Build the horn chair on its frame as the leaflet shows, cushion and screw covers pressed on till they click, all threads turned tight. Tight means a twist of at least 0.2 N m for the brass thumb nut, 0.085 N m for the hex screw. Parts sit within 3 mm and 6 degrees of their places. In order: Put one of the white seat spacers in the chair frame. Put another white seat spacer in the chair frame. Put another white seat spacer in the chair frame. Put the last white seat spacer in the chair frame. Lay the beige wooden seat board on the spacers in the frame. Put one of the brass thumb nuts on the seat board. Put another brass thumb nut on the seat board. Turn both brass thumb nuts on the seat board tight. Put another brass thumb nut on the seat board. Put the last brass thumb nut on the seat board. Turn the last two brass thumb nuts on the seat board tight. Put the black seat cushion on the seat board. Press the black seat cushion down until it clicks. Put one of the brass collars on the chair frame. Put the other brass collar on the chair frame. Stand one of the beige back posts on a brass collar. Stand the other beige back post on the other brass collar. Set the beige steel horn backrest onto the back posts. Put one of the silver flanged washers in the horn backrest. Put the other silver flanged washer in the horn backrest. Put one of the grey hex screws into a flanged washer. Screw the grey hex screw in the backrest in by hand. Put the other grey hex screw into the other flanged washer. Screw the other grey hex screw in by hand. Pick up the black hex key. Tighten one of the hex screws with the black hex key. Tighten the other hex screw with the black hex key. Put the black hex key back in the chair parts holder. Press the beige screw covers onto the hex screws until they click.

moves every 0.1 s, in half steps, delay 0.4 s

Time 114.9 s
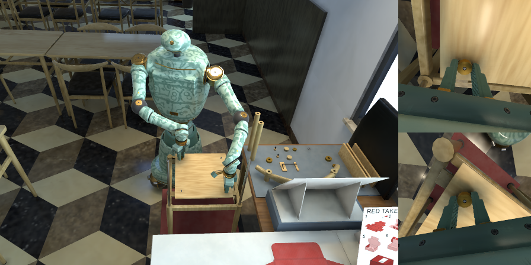C541 R490812555499600500576500565025e427738585 L556813496500600500524500597024e574738563

R502498500498606498500 L500498500498610500500e502496498
R502498500500606498500 L500498500498610500500
R502498500500606498500e501488494 L500498500500612500500
R502498500498592498500 L500498500500612500500
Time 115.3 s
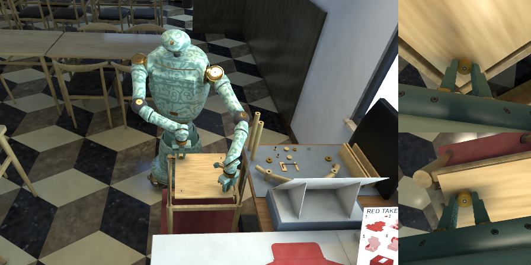C541 R490812555499600500599501490025e428737585 L556813496500600501589500546024e573739563

R500498500498518498500 L500498500498610500500
R500498500500438498510 L500498500498612500500
R500498500500400500500 L500498500498612500500
R500498500498394500500 L498498500498612498500
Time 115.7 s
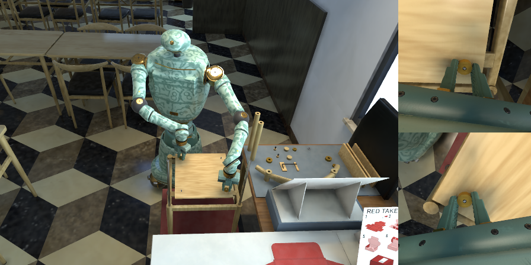C541 R490812555499600500563501423025e428735584 L556813496499600501594501465024e573738563

R500500502500394500500 L498498502498610498500
R500500500500394500500 L498498502498610500500
R500500500500394502500 L500498502500612500500
R498500502500394502500 L500498502500598500500e500496498
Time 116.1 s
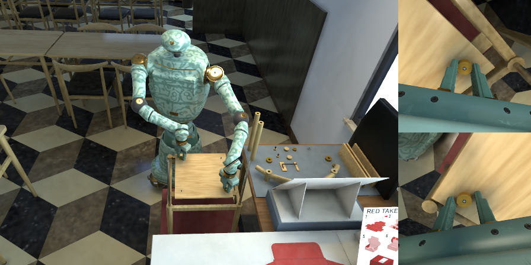C541 R490812555499600500590501457035e427737584 L556813496499600501536501407024e573739563

R500498502500394500500 L498498502500518502500
R500498502500394500500 L498498502500434502510
R500500502500394502500 L500498500500396500500
R500500500500394502500 L502498500500390500500
